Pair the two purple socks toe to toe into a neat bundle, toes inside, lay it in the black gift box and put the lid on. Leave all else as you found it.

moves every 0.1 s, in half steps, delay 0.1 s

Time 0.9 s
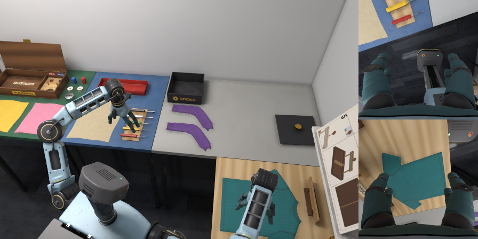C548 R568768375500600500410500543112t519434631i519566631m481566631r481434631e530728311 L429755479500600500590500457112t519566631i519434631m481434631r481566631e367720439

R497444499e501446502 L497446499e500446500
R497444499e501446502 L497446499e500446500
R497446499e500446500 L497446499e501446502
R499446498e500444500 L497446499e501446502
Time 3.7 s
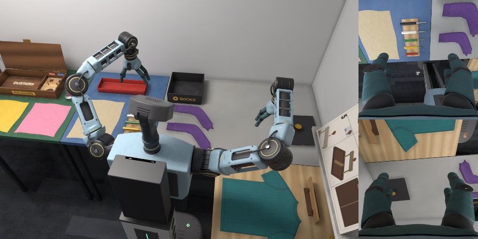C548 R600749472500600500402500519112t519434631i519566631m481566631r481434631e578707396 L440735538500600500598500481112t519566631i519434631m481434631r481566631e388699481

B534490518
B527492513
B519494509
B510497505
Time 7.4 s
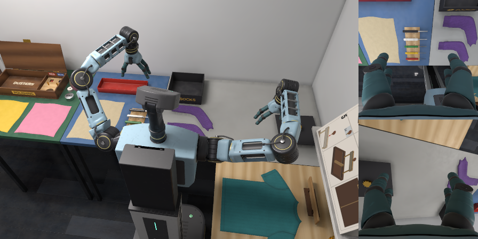C548 R605770491481598504402482489112t519434631i519566631m481566631r481434631e595724415 L440735547500600500599500485112t519566631i519434631m481434631r481566631e391699490

R384652598517406520500e538642600
R347636613521392514500e522630628
R319612619523382506500e501606648
R300584618525376496500e481576663
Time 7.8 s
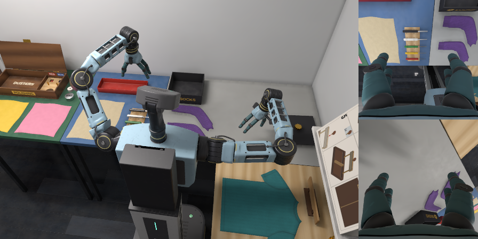C548 R586795507468595498426474438112t519434631i519566631m481566631r481434631e602748429 L440735547500600500599500485112t519566631i519434631m481434631r481566631e391699490

R297556608527374486500e462546671
R306534590529378478500e451514661
R325516571529386474500e441494646
R351506552525398471500e441476621
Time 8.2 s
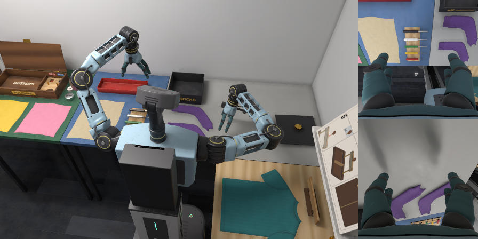C548 R553806525479597492485489402112t519434631i519566631m481566631r481434631e597758456 L439736547500600500599500485112t519566631i519434631m481434631r481566631e391699490

R383500539522414473500e442472600
R415498526518434477500e449472576
R443498516513454482500e466480547
R468498508e480486526
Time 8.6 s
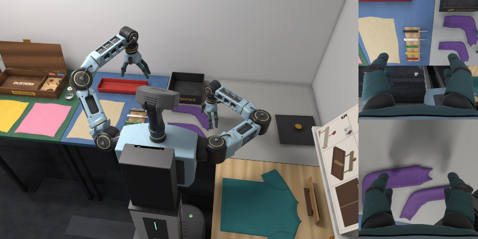C548 R534806532497600497532498405112t519434631i519566631m481566631r481434631e588754474 L439736547500600500599500485112t519566631i519434631m481434631r481566631e391699490

R488498502504490495500e490494512
hold
hold
hold
hold
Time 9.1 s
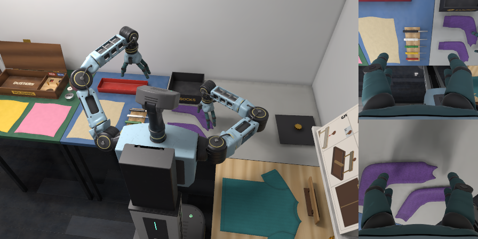C548 R532806532500600500539500408112t519434631i519566631m481566631r481434631e585752478 L439735547500600500599500485112t519566631i519434631m481434631r481566631e391699490

hold
R498498496
hold
hold
R501498497
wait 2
Rt500501500i500499500m500499500r500501500 L502502499t500499500i500501500m500501500r500499500
R499500498t500512500i500488500m500488500r500512500 L512512501t500488500i500512500m500512500r500488500
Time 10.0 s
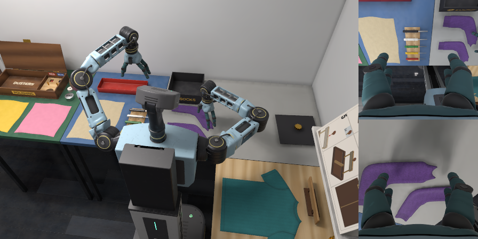C548 R532806532500600500539500408112t519434631i519566631m481566631r481434631e585752477 L439735547500600500599500485112t519566631i519434631m481434631r481566631e391699490

R499502498 L524526503
Rt500511500i500489500m500489500r500511500 L540544508t500489500i500511500m500511500r500489500
R499502498t500511499i500490499m500490499r500510499 L552560513t500489500i500511500m500511500r500489500
R499504498t500511500i500489500m500489500r500511500 L563570517t500489500i500511500m500511500r500489500
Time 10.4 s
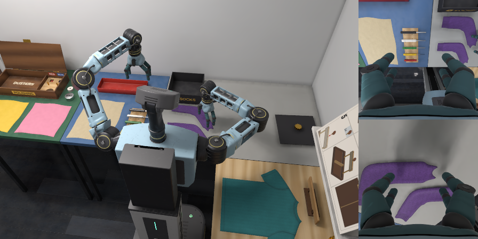C548 R532806532500600500539500408091t519447631i519554632m481554632r481446632e585752477 L444740548499600500599501485091t519553631i519446631m481446631r481554631e393700492

Rt500511500i500489500m500489500r500511500 L567576517t500489500i500511500m500511500r500489500
R499504498t500512500i500489500m500489500r500511500 L569578516502502499500t500489500i500511500m500511500r500489500e547514534
R501504497t500512500i500489500m500489500r500511500 L569578516t500489500i500511500m500511500r500489500
R501504497t500512500i500489500m500489500r500511500 L568578519t500489500i500511500m500511500r500489500
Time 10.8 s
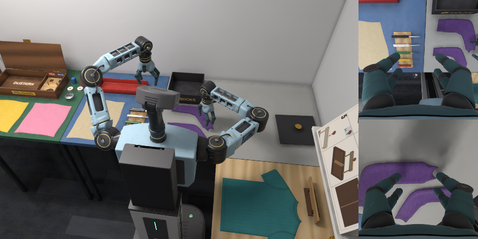C548 R532807532500600500539500408064t519461631i519541631m481541631r481459631e585753478 L455753552499600500599501484065t519539631i519458632m481458632r481542631e399702497

R499504498t500512500i500489500m500489500r500511500 L568578519t500488500i500511500m500511500r500489500
R499506498t500512500i500488500m500488500r500512500 L568578519t500488500i500512500m500512500r500488500
Rt500505500i500488500m500488500r500512500 L570580518501502497500t500494500i500512500m500512500r500488500
R499504498t500505500i500494500m500494500r500506500 L570578518t500494499i500506499m500506499r500494499
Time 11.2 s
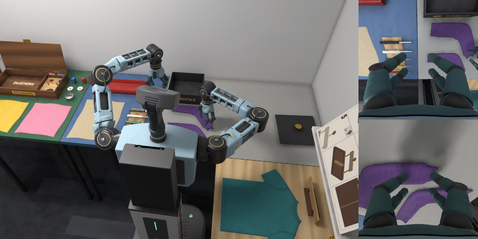C548 R532808532500600500539500408037t519476631i519529632m481529632r481471632e585753477 L466766555499600500599501484038t519525632i519471632m481471632r481529632e408706503

R499504498i500494500m500494500r500506500 L570578518i500506499m500506499r500494499
R499504498t500507499i500492498m500492498r500508498 L570578518t500494499i500508498m500508498r500492498e570544527
R499504498t500501499i500498499m500498499r500502499 L568580519t500499500i500503500m500503500r500497500
R499504498t500499500i500499500m500499500r500501500 L567580520t500495499i500508498m500508498r500492498
